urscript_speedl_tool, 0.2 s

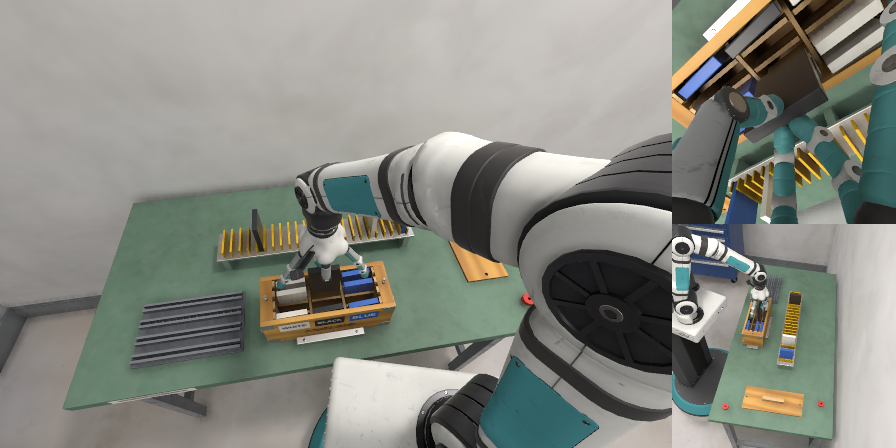R -27 609 351, -1 100 -1, -14 1 99, 10, tips 0 -14 146, 99 -32 140, 7 10 147, -7 10 146, -89 -29 145. Base. Camera 826, 0 79 62, 100 0 0

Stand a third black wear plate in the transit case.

speedl(in_tool([-0.004, -0.004, 0.188, -0.04, 0.01, 0.00]), a=5)
rq_move(255)
set_thumb([0.000, 0.006, -0.001])
set_index([0.000, 0.000, 0.000])
set_middle([0.005, -0.003, 0.002])
set_ring([-0.006, -0.003, 0.001])
set_little([0.000, 0.000, 0.000])
set_base([0.000, 0.000, 0.00])
